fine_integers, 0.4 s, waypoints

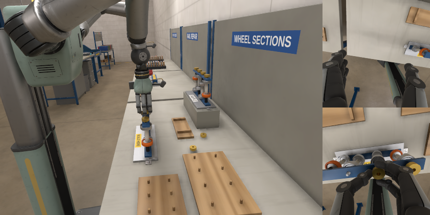R 392 -91 172, 1 0 -100, -15 -99 0, 22, tips 0 -16 143, 23 6 141, 0 24 147, -23 6 141. L 425 332 300, 0 0 -100, 0 -100 0, 126, tips 0 76 145, 23 -74 147, 0 -74 147, -23 -74 147. Base. Camera 332 -916 488, 15 93 -35, 98 -17 -5
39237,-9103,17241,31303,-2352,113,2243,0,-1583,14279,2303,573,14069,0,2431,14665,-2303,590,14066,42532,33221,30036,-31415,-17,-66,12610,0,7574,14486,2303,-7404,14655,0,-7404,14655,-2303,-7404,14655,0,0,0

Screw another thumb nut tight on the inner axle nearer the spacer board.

39406,-9521,17290,26720,-16591,117,743,0,889,12955,2303,272,14060,0,-298,13780,-2303,266,14063,42500,33101,30121,-31399,-16,-68,12610,0,7574,14486,2303,-7404,14655,0,-7404,14655,-2303,-7404,14655,12,-1,-1
